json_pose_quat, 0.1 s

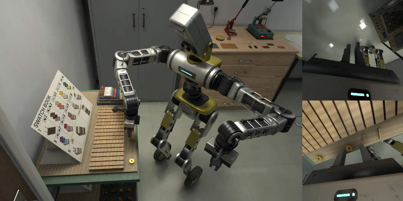R 484 -44 62, 2 -2 -100, -77 -64 0, 42. L 419 400 179, 0 0 -100, 1 -100 0, 14. Base. Camera 958 520 915, -56 -51 -65, -70 71 5
{"right": {"position": [0.484, -0.044, 0.062], "rotation": [0.005, 0.906, -0.422, 0.014], "gripper": 0.042}, "left": {"position": [0.419, 0.400, 0.179], "rotation": [0.000, -1.000, -0.003, 0.000], "gripper": 0.014}, "base": [0.000, 0.000, 0.000]}

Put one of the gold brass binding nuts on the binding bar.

{"right": {"position": [0.489, -0.027, 0.058], "rotation": [-0.001, 0.938, -0.346, -0.001]}}
